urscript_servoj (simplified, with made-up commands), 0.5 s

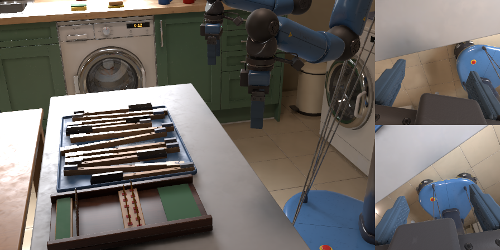R joints -28 26 80 0 -106 28, 530 22 208, 0 0 -100, 0 -100 0, 94. L joints 47 9 104 0 -114 -47, 351 511 208, 0 0 -100, 0 -100 0, 94. Torso joints 785. Base. Camera 319 1538 658, 18 -89 -42, -98 -19 -2
right: servoj([-0.4846, 0.4593, 1.3878, -0.0003, -1.8469, 0.4843])
right: rq_move(0)
left: servoj([0.8261, 0.1634, 1.8226, -0.0001, -1.9855, -0.8260])
left: rq_move(0)
set_torso([0.785])
set_base([0.000, 0.000, 0.0000])

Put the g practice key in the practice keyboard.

right: servoj([-0.4849, 0.4606, 1.3856, -0.0004, -1.8469, 0.4846])
left: servoj([0.8262, 0.1646, 1.8203, -0.0001, -1.9854, -0.8262])
set_base([0.075, 0.050, -0.0413])
